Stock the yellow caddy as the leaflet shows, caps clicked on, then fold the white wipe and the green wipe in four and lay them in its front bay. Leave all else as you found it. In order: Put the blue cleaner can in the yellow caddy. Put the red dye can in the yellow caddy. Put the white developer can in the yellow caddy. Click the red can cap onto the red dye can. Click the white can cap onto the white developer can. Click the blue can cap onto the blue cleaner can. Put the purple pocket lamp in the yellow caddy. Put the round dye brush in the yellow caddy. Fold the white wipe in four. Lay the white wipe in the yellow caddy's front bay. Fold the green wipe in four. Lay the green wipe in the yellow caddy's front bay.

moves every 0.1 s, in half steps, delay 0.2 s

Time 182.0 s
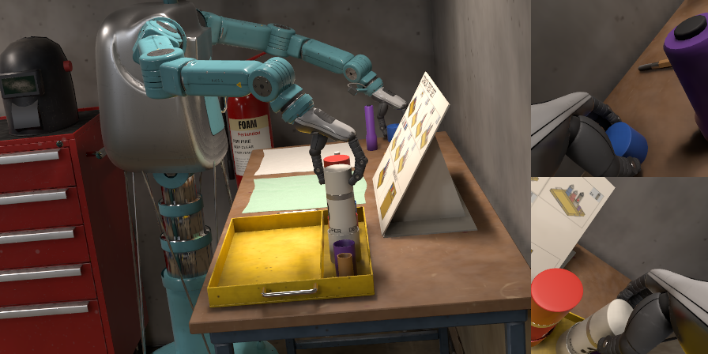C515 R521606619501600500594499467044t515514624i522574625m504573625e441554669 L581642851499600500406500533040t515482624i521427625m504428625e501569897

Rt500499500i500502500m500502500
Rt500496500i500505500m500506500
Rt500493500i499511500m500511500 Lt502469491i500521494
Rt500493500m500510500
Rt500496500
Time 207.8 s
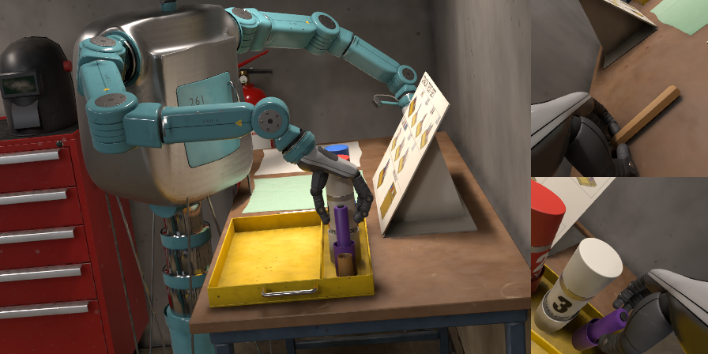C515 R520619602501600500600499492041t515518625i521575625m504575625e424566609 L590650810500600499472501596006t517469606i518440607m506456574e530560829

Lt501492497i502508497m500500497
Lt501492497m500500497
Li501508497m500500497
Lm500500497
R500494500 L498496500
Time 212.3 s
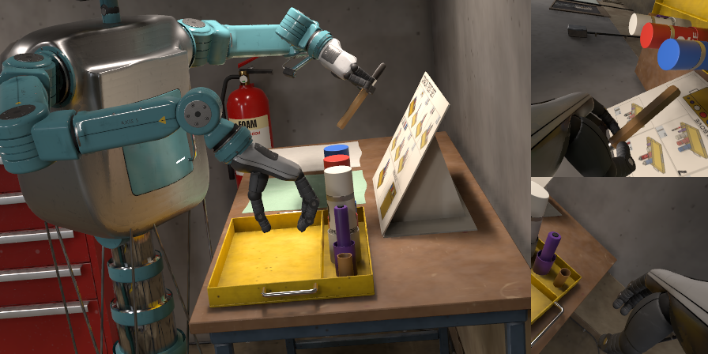C515 R493604554501600500600499492041t515518625i521575625m504575625e398559562 L546579682569571515477502597004t518467606i518441607m506455563e514557772

B502472500
R501498504498500500500 B501483500
L501500504500500500500
hold
hold
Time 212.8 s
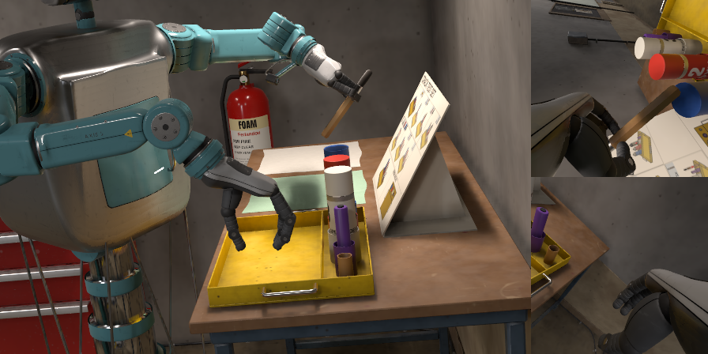C515 R484604539501600500600499492041t515518625i521575625m504575625e388559545 L538579667569571515477502597004t518467606i518441607m506455563e505557755

hold
R499500498
L500500500
hold
hold
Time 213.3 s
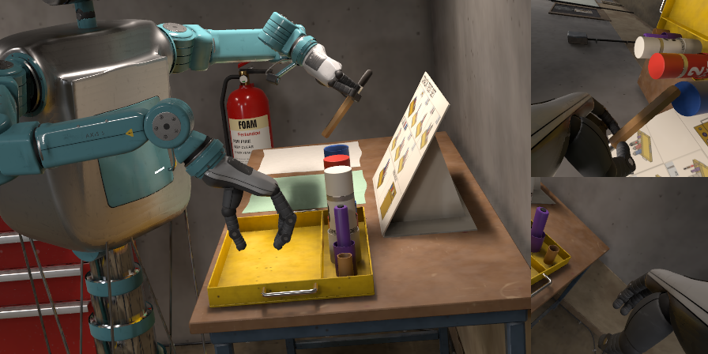C515 R485604540501600500600499492041t515518625i521575625m504575625e389559545 L538579667569571515477502597004t518467606i518441607m506455563e505557755

hold
L496498485501500496500
L492496467502500490500
L486494437504500483500
L482492413506502477500
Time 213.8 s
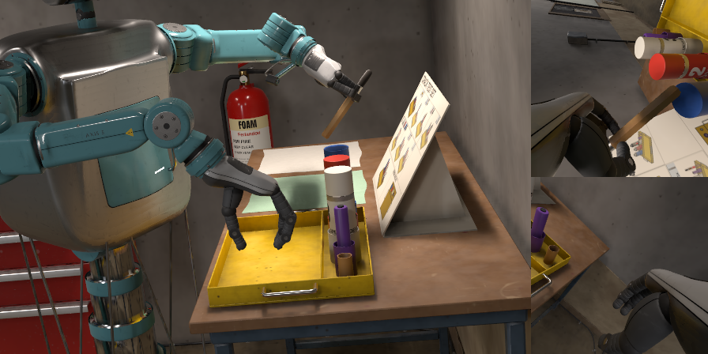C515 R485604540501600499600499492041t515518625i521575625m504575625e389559545 L538579666570570515477502597004t518467606i518441607m506455563e506557754

L477492398507502473500
L475492393507502471500t500492496
L475490391508502469500e512510367
L475490393508502469500e502502375
L475490393508502469500e490498378
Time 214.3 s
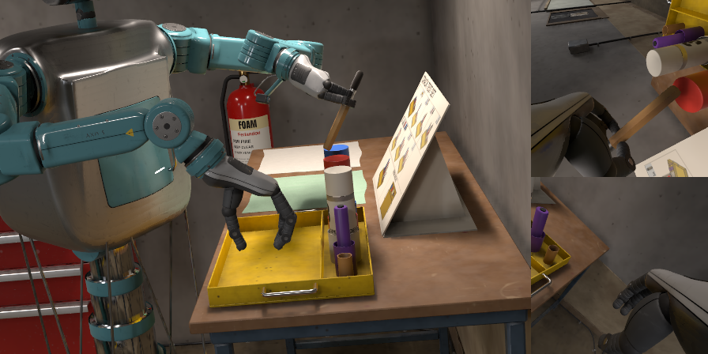C515 R485604540501600499600499492041t515518625i521575625m504575625e389559545 L533576642584552518478502598004t518467606i518441607m506455563e513564726

L475494393505502470500e481498384
L477500391505502470500
L478510394507502471500
L479532400507502473500
L480556411506502475500
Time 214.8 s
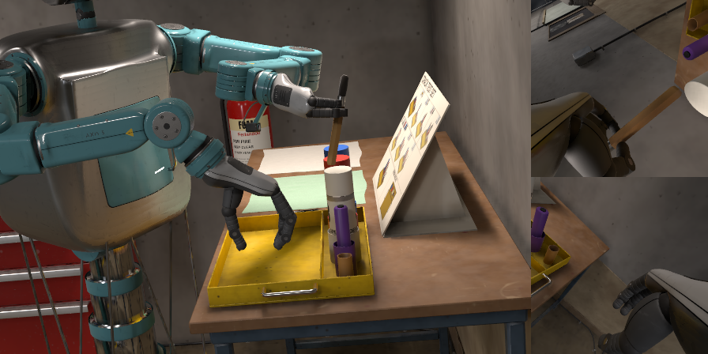C515 R485604540501600499600499492041t515518625i521575625m504575625e389559545 L527574614595526520479501598004t517467606i518441607m506455563e510564694

L485580424505504479500
L489592436504504483500e451538447
L490598448503502486500e449542457
L491594459502502490500e444558470
L494574472503502495500e450560486
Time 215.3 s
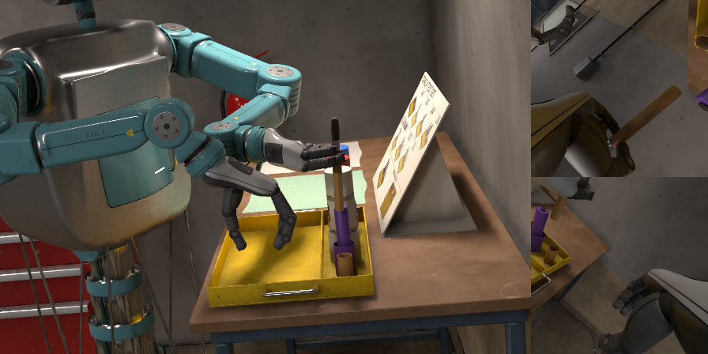C515 R485604540501600499600499492041t515518625i521575625m504575625e389559545 L522593592598503520480501598004t517467606i518441607m506455563e494573672

L497552485503502497500e464546495
L501528494e484524500
hold
hold
hold
